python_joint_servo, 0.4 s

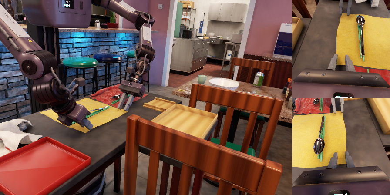R joints 74 55 -120 76 -28 37 -150, 473 -256 21, 0 64 -76, 100 1 0, 24. L joints 63 27 -102 79 -31 9 -133, 473 -37 22, 1 -64 -77, -100 0 0, 24. Torso joints 809. Base. Camera 987 -743 379, -47 82 -33, 85 52 8
right.servo_j([1.297, 0.958, -2.089, 1.323, -0.482, 0.642, -2.624])
right.gripper.move(0.024)
left.servo_j([1.103, 0.476, -1.779, 1.373, -0.545, 0.151, -2.330])
left.gripper.move(0.024)
torso.move(0.809)
base.move(0.000, 0.000, 0.000)

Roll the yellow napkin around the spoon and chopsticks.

right.servo_j([1.285, 0.950, -2.089, 1.309, -0.473, 0.645, -2.626])
left.servo_j([1.096, 0.470, -1.782, 1.360, -0.539, 0.154, -2.335])
